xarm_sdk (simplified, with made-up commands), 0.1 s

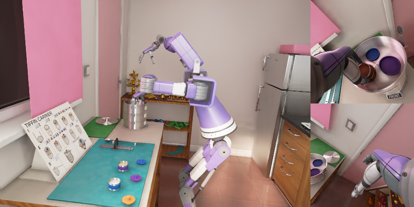R 464 -370 480, 0 0 -100, 100 0 0, 96, tips 15 -12 123, 21 106 124, 4 106 125, -13 107 122. L 480 -80 168, 0 1 -100, -98 -18 0, 29, tips 15 -16 124, 16 -75 125, 6 -45 63, -10 -43 55. Base. Camera 197 1581 623, 9 -97 -24, -99 -10 6
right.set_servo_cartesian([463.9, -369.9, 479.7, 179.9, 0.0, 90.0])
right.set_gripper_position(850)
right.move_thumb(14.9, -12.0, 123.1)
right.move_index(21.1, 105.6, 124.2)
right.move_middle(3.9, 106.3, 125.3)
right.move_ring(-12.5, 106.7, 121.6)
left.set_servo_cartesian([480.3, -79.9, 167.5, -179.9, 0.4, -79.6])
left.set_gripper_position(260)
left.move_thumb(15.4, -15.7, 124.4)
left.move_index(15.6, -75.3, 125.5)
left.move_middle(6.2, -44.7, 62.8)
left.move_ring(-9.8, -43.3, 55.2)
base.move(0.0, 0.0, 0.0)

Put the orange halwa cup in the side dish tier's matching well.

right.set_servo_cartesian([463.7, -370.0, 480.0, 179.9, 0.0, 90.0])
left.set_servo_cartesian([480.2, -80.0, 162.6, -179.9, 0.4, -79.6])
left.set_gripper_position(122)
left.move_thumb(17.4, -37.7, 120.3)
left.move_index(17.6, -52.6, 120.2)
left.move_middle(6.3, -44.7, 62.7)
left.move_ring(-9.8, -43.3, 55.1)
base.move(0.1, -0.1, 0.0)
